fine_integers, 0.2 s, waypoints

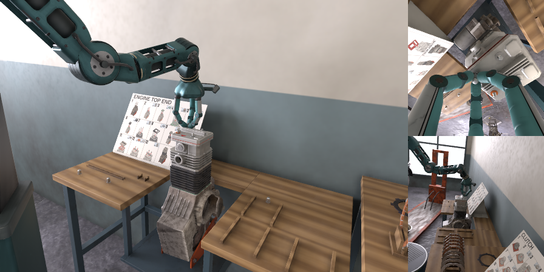R 345 -477 243, -1 2 -100, -84 54 1, 7, tips 0 -13 152, 10 6 151, -9 5 151. Base. Camera -464 -230 485, 89 -33 -32, -34 -94 4
34474,-47683,24255,-15015,27553,275,686,0,-1334,15187,978,564,15079,-915,528,15121,0,0,0

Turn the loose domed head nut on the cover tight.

34483,-47722,24240,-10537,29610,-15,0,0,-420,14710,-96,-220,14421,-115,-272,14621,-4,0,-3
